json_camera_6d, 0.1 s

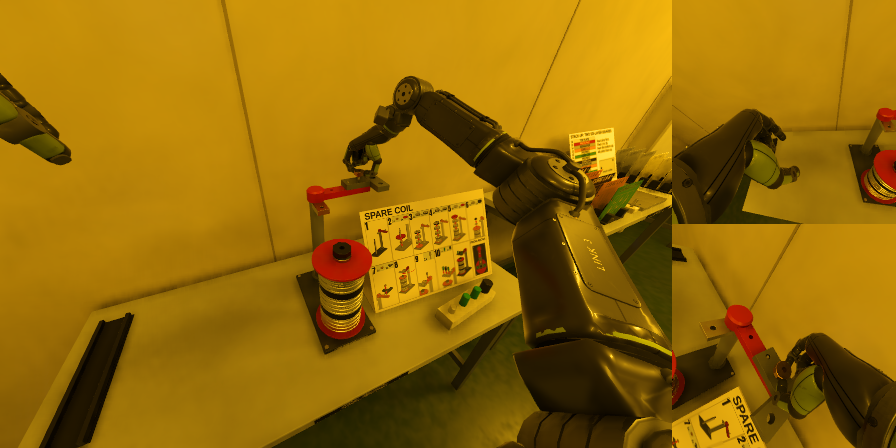R 68 -132 618, 0 83 56, -80 -33 49, 9, tips 17 30 106, 18 63 107, 6 45 63, -10 43 56, -22 42 51. L -227 -69 172, 19 59 78, 75 43 -51, 29, tips 15 -16 125, 15 -77 125, 6 -43 74, -10 -41 66, -21 -39 60. Base. Head -23 34. Camera 587, 0 -83 -56
{"right": {"position": [0.068, -0.132, 0.618], "rotation": [-0.594, 0.448, -0.668, -0.804, -0.331, 0.494], "gripper": 0.009, "thumb": [0.017, 0.030, 0.106], "index": [0.018, 0.063, 0.107], "middle": [0.006, 0.045, 0.063], "ring": [-0.010, 0.043, 0.056], "little": [-0.022, 0.042, 0.051]}, "left": {"position": [-0.227, -0.069, 0.172], "rotation": [0.638, -0.682, 0.358, 0.746, 0.432, -0.506], "gripper": 0.029, "thumb": [0.015, -0.016, 0.125], "index": [0.015, -0.077, 0.125], "middle": [0.006, -0.043, 0.074], "ring": [-0.010, -0.041, 0.066], "little": [-0.021, -0.039, 0.060]}, "base": [0.000, 0.000, 0.000], "head": [-0.409, 0.588]}

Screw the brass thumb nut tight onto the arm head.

{"right": {"position": [0.069, -0.131, 0.615], "rotation": [-0.595, 0.448, -0.668, -0.804, -0.331, 0.494], "gripper": 0.000, "thumb": [0.017, 0.034, 0.103], "index": [0.019, 0.055, 0.104], "middle": [0.006, 0.045, 0.063], "ring": [-0.010, 0.042, 0.056], "little": [-0.021, 0.041, 0.051]}, "left": {"position": [-0.227, -0.069, 0.172], "rotation": [0.638, -0.682, 0.358, 0.746, 0.433, -0.506], "gripper": 0.029, "thumb": [0.015, -0.016, 0.125], "index": [0.015, -0.077, 0.125], "middle": [0.006, -0.043, 0.074], "ring": [-0.010, -0.041, 0.066], "little": [-0.021, -0.039, 0.059]}, "base": [0.000, 0.000, 0.000], "head": [-0.409, 0.588]}
